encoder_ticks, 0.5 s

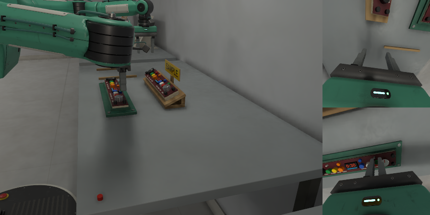R joints 81 29 -90 111 -99 89 82, 503 -63 876, 0 -1 -100, -1 -100 1, 11. L joints 86 45 -83 83 86 -94 -56, 677 311 944, 0 0 -100, -100 7 0, 60. Torso joints 591. Base. Camera 374 -1029 1179, 26 89 -37, 96 -28 0
2974,2377,1025,3307,924,3062,2982,11,3027,2559,1102,2990,3029,983,1408,60,591,0,0,2048

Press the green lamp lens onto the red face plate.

2973,2363,1027,3297,923,3062,2987,0,3027,2559,1102,2990,3029,983,1408,60,591,0,0,2048
